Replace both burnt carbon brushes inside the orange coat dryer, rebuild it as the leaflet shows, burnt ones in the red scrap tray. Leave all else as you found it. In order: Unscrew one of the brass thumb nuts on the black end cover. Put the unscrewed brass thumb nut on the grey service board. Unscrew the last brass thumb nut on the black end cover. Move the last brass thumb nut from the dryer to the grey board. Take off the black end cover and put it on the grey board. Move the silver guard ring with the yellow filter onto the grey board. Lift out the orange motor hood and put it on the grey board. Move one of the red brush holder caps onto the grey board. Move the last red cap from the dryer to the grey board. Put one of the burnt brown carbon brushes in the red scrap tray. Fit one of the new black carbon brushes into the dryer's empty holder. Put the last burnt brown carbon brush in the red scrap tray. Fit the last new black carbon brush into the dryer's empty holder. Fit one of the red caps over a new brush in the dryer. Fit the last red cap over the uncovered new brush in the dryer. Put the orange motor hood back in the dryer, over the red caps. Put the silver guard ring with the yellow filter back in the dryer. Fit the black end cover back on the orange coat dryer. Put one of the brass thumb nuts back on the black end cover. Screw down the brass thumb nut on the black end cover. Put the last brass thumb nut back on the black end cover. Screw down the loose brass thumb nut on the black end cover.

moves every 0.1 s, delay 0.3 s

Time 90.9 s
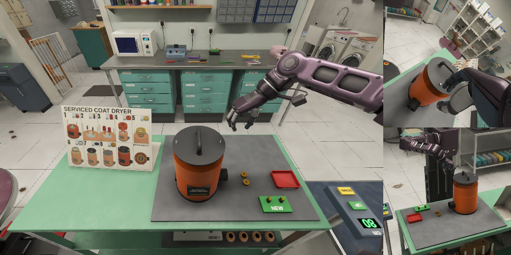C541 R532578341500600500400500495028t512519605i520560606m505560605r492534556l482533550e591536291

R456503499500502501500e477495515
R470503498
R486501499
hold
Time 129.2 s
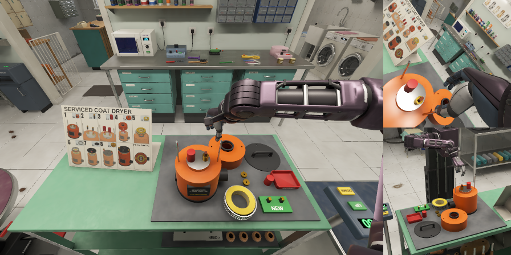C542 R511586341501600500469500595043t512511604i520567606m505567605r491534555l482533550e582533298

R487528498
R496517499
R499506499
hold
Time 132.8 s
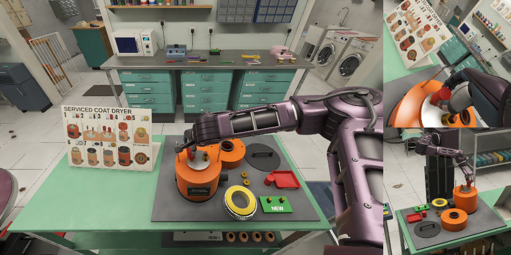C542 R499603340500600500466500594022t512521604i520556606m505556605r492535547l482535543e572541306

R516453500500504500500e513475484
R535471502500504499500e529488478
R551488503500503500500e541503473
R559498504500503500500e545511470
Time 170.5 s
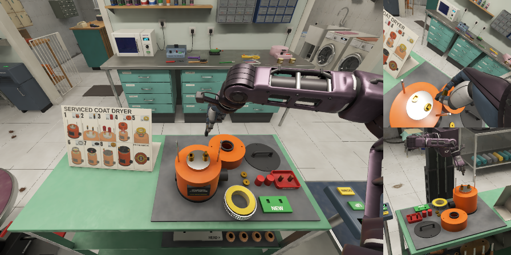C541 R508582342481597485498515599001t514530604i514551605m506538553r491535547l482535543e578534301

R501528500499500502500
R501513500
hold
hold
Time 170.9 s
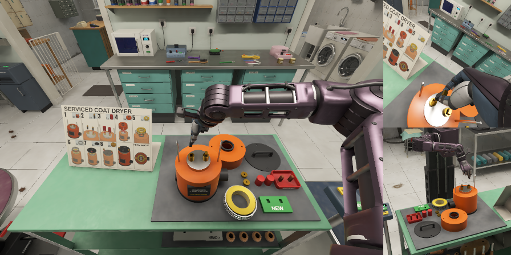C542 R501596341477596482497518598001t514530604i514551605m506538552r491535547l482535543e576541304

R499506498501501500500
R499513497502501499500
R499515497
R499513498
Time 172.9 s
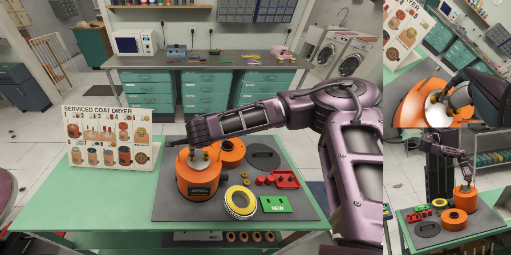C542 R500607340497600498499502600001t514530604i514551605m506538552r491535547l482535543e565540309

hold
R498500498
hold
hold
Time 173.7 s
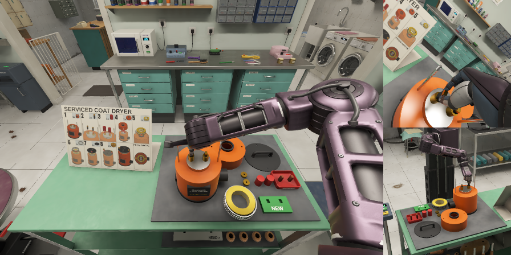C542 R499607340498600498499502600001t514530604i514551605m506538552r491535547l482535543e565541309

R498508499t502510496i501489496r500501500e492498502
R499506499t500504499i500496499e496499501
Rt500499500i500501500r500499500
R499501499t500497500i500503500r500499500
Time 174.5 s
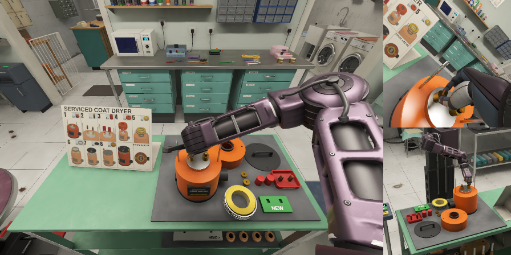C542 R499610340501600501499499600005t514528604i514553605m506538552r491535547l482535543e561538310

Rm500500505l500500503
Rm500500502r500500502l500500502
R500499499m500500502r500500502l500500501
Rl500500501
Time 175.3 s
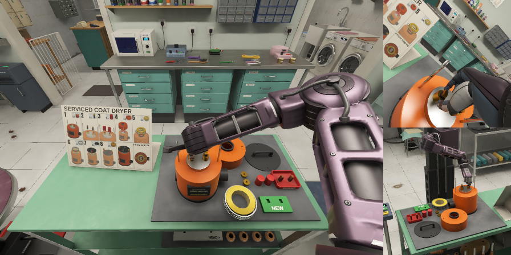C542 R499610340501600501499499600013t513521604i513557605m506536562r492534555l481534549e561538310

R499489499
R499478499e500480495
R499472499e498470492
R498474499e498473492
R498483499
R499492499
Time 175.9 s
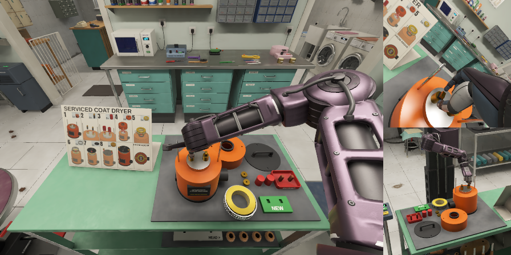C542 R499604340501600501499499600013t513521604i513557605m506536562r492534555l482534549e561532308

hold
hold
hold
Rt500499500i500502500
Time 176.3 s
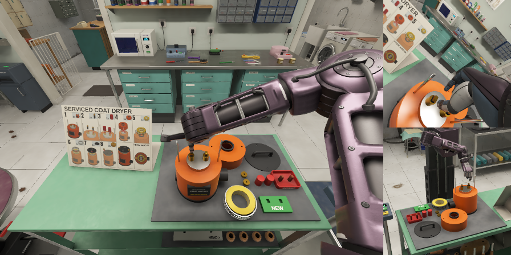C542 R499600340501600501499499600013t513521604i513557605m506536562r492534555l482534549e561528307

Rt500493502i500509502m499501510
Rt500482501i501520501m498510527
Rt500474499i504525499m498533539
Rt500476497i507519498m498549531
Ri506513497m502539514
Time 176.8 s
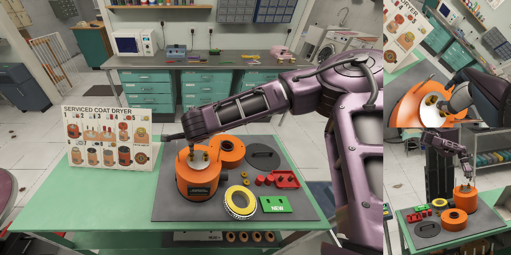C542 R499600340501600501499499600026t513514606i513567607m505537574r492534555l482534549e561528307

Rm502524502
Ri501503499
hold
R499495499t500513501i500489501m500490500l501499501
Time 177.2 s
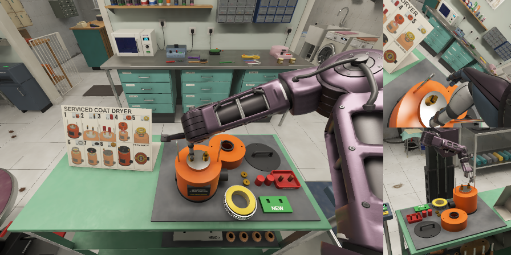C542 R499600340501600501499499600081t513491603i520588604m505585605r492534555l482534549e561528307

R498481499500499500500t500517501i500483501m500488500
R501468500t500515501i500485501m500488500
R512461500500498500500t500507500i500488500m500488500
R526464500500498500500t500507500i500494500m500490500
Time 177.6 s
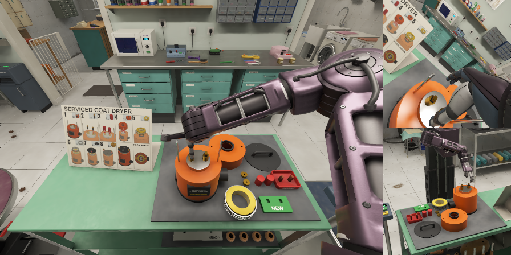C542 R499597340501600500499500600066t513500604i520579605m505580605r492534555l482533550e561527306

R541478499500497500500t500505500i500496500m500495500e542493475
R551491499e548502473
R556498499500498499500t500507500i500496500m500498500r500500499l500500499e551510470
R557501500500498499500t500501500i500499500m500499500r500500501l500500499e550516468
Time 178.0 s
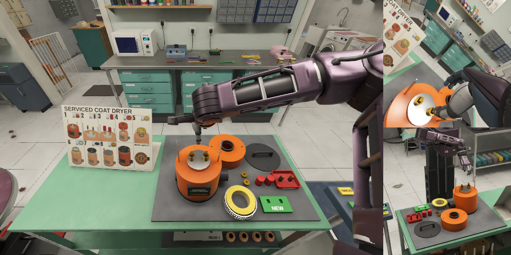C541 R511584340500600501496499600045t513511604i520568605m505569605r492534555l482533550e573522299

R556503500500498499500t500499500r500500501l500501500e546519466
R555507500500498500500i500502500l500500501e543523464
R553515499500498500500i500501500e539533466
R550523499500498500500r500500499e535537467
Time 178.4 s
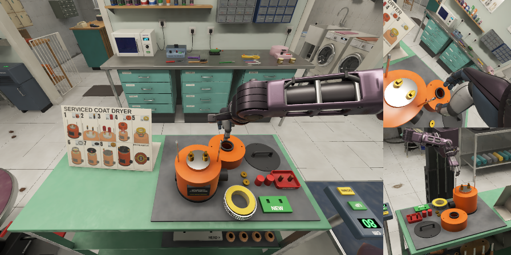C542 R533585340501600501493499600042t513513604i520566605m505568605r492534556l482533550e592527286

R546531498500498499500e528537470
R541537498500498499500e521536474
R535543498500498499500e516532478
R532547498500498500500
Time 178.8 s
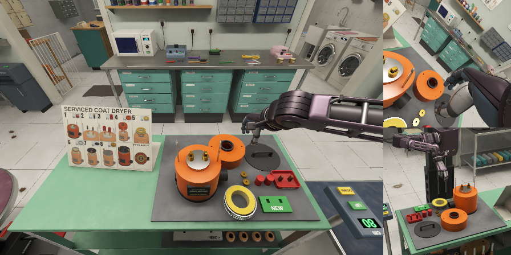C541 R551593340500600501490499600043t513512604i520567605m505568605r492534556l482533550e605540274

R530549497500498500500
R530549497500498500500
R530549497500498500500
R530547498500498500500
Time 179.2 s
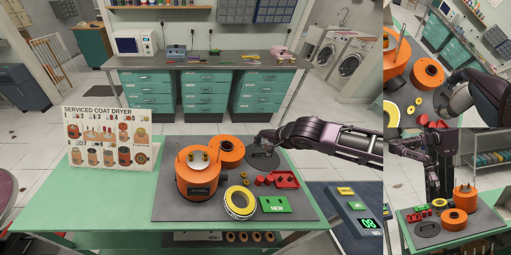C541 R564611339500600500487500599043t513512604i520567605m505568605r492534555l482533550e610551266

R529546498500498500500e500514496
R528544498e500513498
R523537498501498500500e499512501
R516526498e499508501
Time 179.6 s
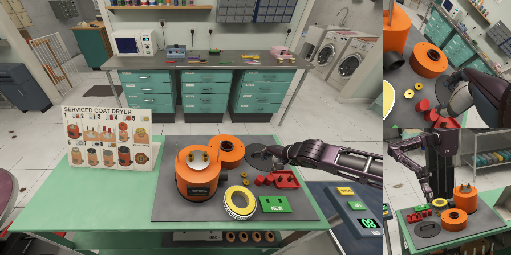C541 R578632338500600500484500599043t513512604i520567605m505568605r492534555l482533550e611556264

R507513499e499507501
Re500503500
hold
hold
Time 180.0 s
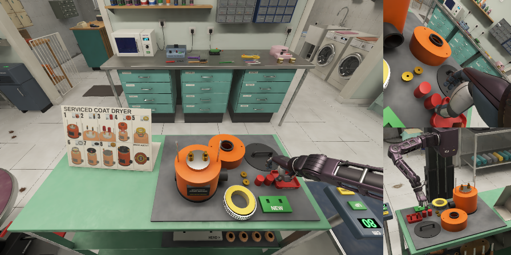C541 R584641338500600500482500598043t513512604i520567605m505568605r492534555l482533550e611560264

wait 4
R499499501
hold
R499500500
hold
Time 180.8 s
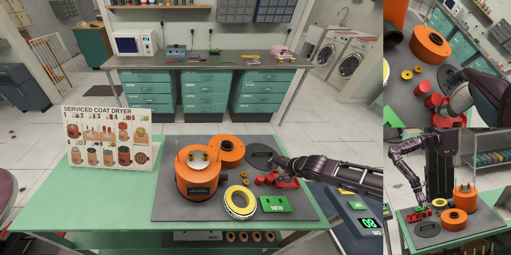C541 R584641338500600501482499598043t513512604i520567605m505568605r492534555l482533550e611560264

hold
R498507499499500500500
R498518499
R499524499
R500523499t500502500i500498500m500498500
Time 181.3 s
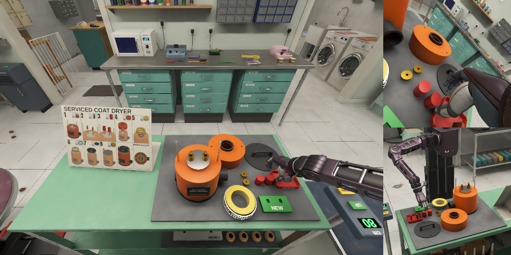C541 R584642338500600500482500598043t513512604i520567605m505568605r492534555l482533550e611560265

R499516499t500505500i500495500m500495500
R498509499
Rt500505500i500495500m500495500
Rt500504500i500495500m500495500
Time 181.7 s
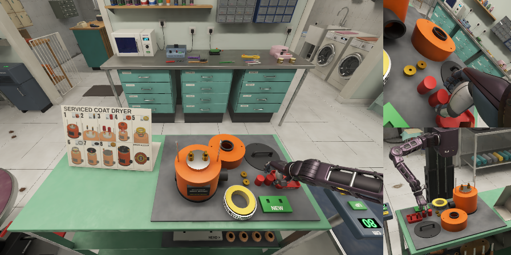C542 R584650338500600500482500598039t513513604i520565605m505566605r492534555l482533550e609564268

Rt500504500i500495500m500495500
Rt500504500i500495500m500495500
Rt500504500i500495500m500495500
Rt500501500i500499500m500499500
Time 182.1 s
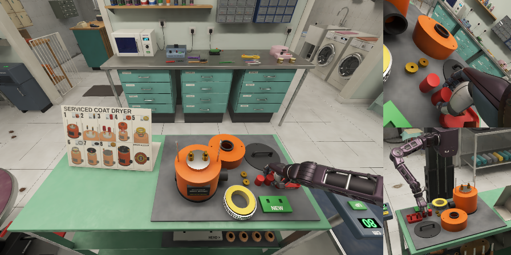C541 R583651338500600500482500598029t513518604i520559605m505560605r492534555l482533550e609564268

Rt501509498i499496499m500496498r500500499l500500499
Rt501518495i499493498m500493497r500500497l501500498
Rt502523493i499490497m500490496
R499496500i499490497m500490496l501500498
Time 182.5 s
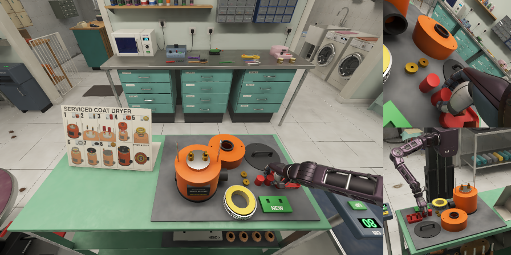C541 R583651338500600500482500598025t513519605i520556606m505557606r492534555l482533550e609564268

R499482500t502522493i498488497m500488496r500500498l501500498
R496466500500500499500r500500498
R487454501500498498500r500500498l500500498
R479449503499496497500i499489496r500500498l500500498
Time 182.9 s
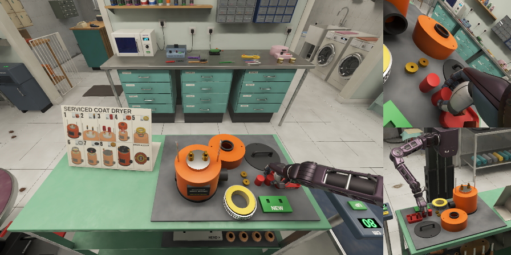C541 R583650338500600500482500598022t513522604i520556605m505557605r492534553l483533548e609563267

R473448504499494497500
R471450505499494497500r500501498l500500498
R470450505499494497500
R470449505499494497500
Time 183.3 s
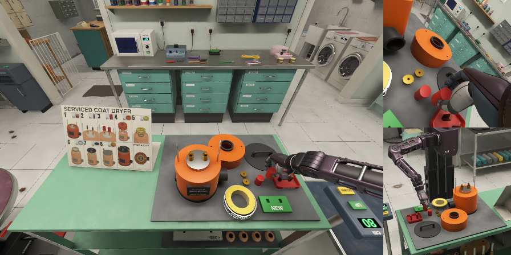C541 R579633339503600499479501598022t513521605i520555605m505556605r492533550l482533545e611558264

R470450505499494497500e494482513
R470450505499494497500i498490497r500501499l500501499e492478516
R469450505499494497500e489478520
R467452504499494496500
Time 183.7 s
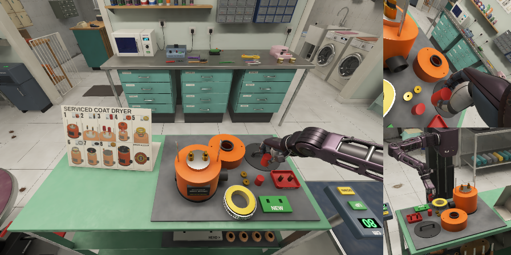C541 R566611341507600499471503596022t513521605i520555605m505556605r492534549l482533544e610553267

R463455503499493496500
R457459501499493496500r499501499l500501500
R451467499499493496500
R447476498499493497500e472476530
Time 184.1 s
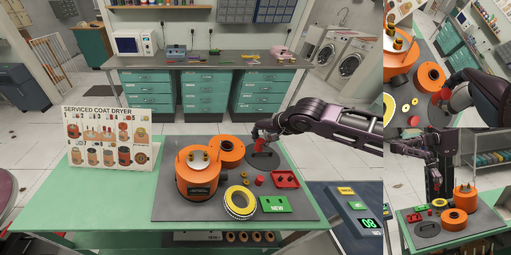C541 R556594343512599498464506593022t513521605i520555605m505556605r492535548l482534543e605545275

R444486496499493497500e467477531
R443493495499494497500
R442498493499494497500
R445505493499494497500
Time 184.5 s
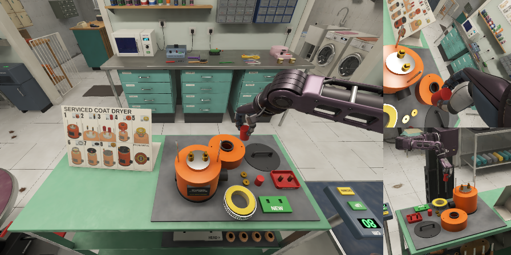C541 R534582342518598498455510589022t513521605i520555605m505556605r491536547l482535543e595535287

R456521494499494497500
R469534496499494497500
R482537497500495498500e485512514
R491529498500496499500
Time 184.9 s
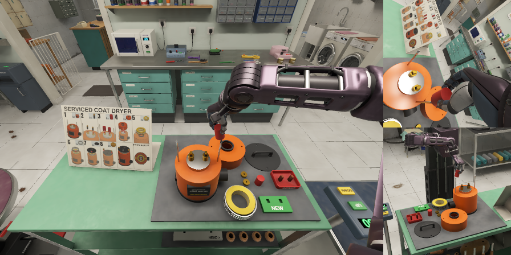C542 R514584340522597498448513585022t513521605i520555605m505556605r491536547l482535543e580532299

R496516498
hold
hold
hold
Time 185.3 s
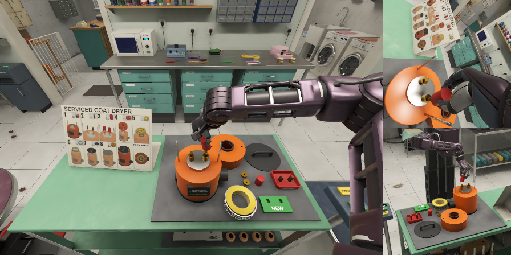C542 R510595340525597499444515582022t513521605i520555605m505556605r491536547l482535543e576536303

R499507499502500500500
R498514499503499499500
R498516499
R498514499
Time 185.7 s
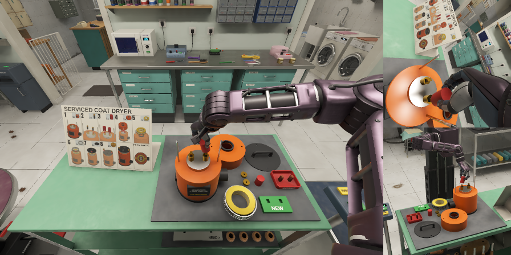C542 R509597340524597500444514582022t513521605i520555605m505556605r491536547l482535543e576536303

R499511499
R500509498
R502505498
R503502499
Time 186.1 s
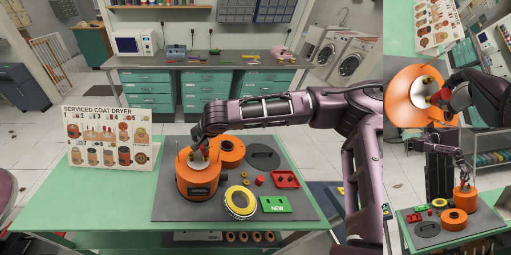C542 R509602340525597502443513581022t513521605i520555605m505556605r491536547l482535543e575540304

R502501499
R501502499500500501500
R502502499500500506500
R505502499500500512500
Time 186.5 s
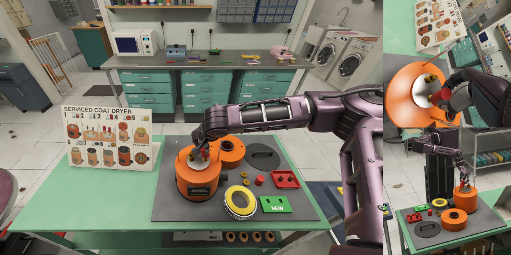C542 R510604340525597502443513581022t513521605i520555605m505556605r491536547l482535543e576541304

R506502499500501516500
R506503499500500515500
R503502499500500510500
hold
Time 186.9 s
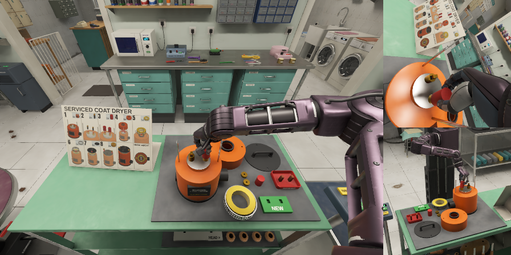C542 R512605340512599502442506582022t513521605i520555605m505556605r491536547l482535543e583545300

hold
hold
hold
hold
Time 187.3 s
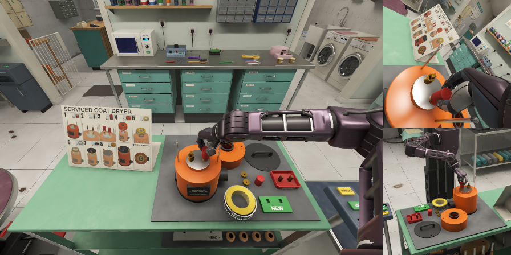C542 R512606340503600502442500581022t513521605i520555605m505556605r491536547l482535543e587547298

R499504499500500501500
R499508499500500502500
R500510499500500502500
R500510499
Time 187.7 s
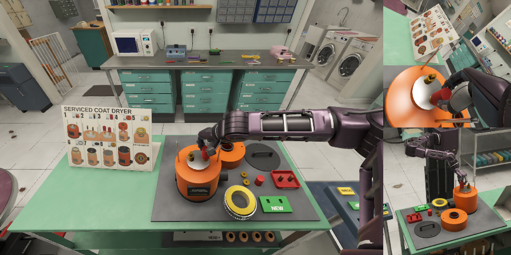C542 R512606340503600502442500581022t513521605i520555605m505556605r491536547l482535543e587548298

R499509499e499502501
R499508499
R499507499
hold
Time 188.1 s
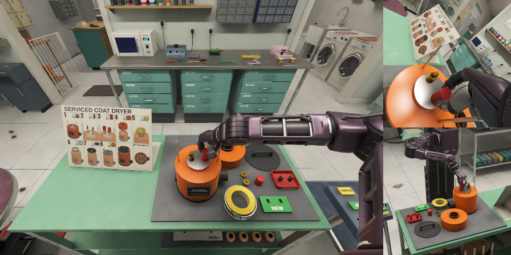C541 R512610340501600502442499581022t513521604i520555605m505556605r491536547l482535543e587550298

R500503500
R500500499
R500498499
R500496499
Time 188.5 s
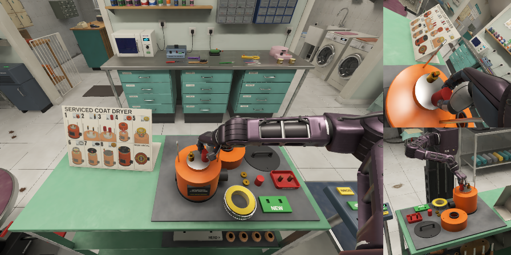C541 R512611340501600502442499581021t513522604i520555605m505556605r491536547l482535543e587550298

hold
hold
R499497499
hold
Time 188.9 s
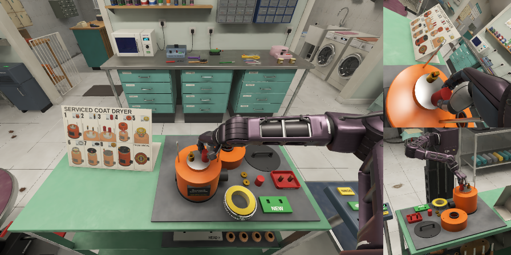C542 R512610340501600501442499581022t513522604i520555605m505557606r491536547l482535543e587549297

hold
R499498499
R499499499t502517495i499492498m499491496
R499500499t500506499i500497499m500497499
R499501499t500499500i500501500m500501500
Rt500497500i500503500m500503500
Rt500495500i500505500m500505500
Rt500491500i499511500m500510500r500500503l500500501
Rt500493500i499508500m500507500r500499503l501498505
Rt500497500r500498506l500499503
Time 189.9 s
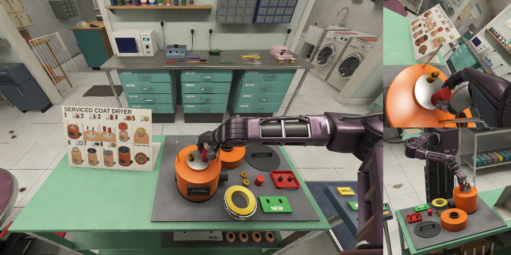C541 R512610340501600502442499581027t513519605i521558605m505559606r491536547l482535543e587550298

hold
Rr500501503l500500501
R499500498m500499500r500500502
hold
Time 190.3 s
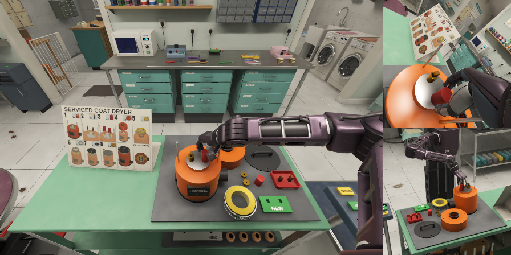C542 R512611340501600502442499581042t513512605i520566605m505567606r491534552l482533546e587550298

Rl501500501
Rr500500501l501500501
Rl500500501
Rl500500501
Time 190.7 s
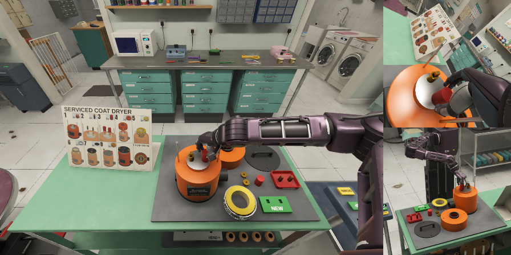C542 R512611340501600502442499581041t513512605i520566605m505566606r491534555l482533548e587550298

R499491499l500500501
R499477499
R499462499500501500500t499499500i500501500m500501500l500500501
R499453499500503500500
R506450500500505500500e506473489
R518454500500507500500e512477483
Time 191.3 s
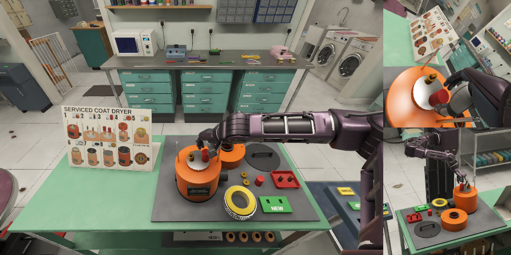C542 R512603340501600502442499582041t513512605i520567605m505566606r491534555l482533549e587546297

R534466500500507500500e523487474
R548482499499507500500
R555498499499507500500
R558507500499507500500
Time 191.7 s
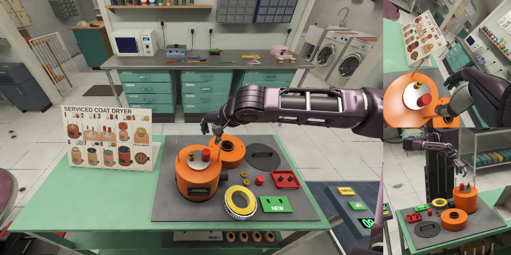C542 R519585340501600502449499586043t512512605i520567605m505567606r491534555l482533550e592537291

R554516499500507499500
R550526499500508499500
R543536498500508499500
R537544498500508500500
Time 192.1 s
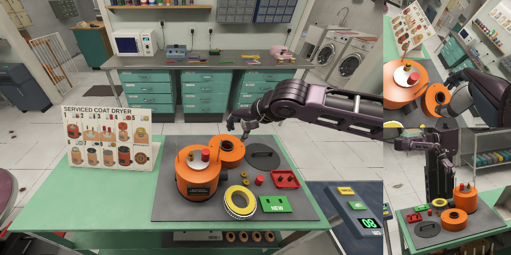C541 R543588340500600501459499591043t512512605i520567605m505567606r491534555l482533550e604543277

R530549497500507500500
R526553497500507500500
R524554497500507500500e504513491
R523553497500506500500e502511496
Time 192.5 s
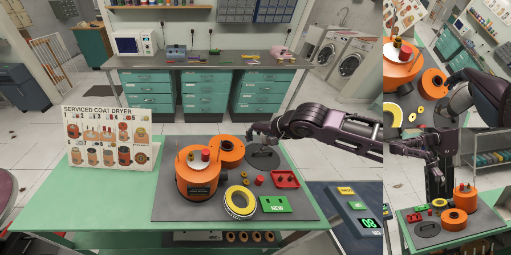C541 R558606339500600501468500595043t512512605i520567605m505567606r491534555l482533550e609551268

R523553497500506499500e500510499
R523553497500507499500
R520547497500506500500
R516538497500505500500
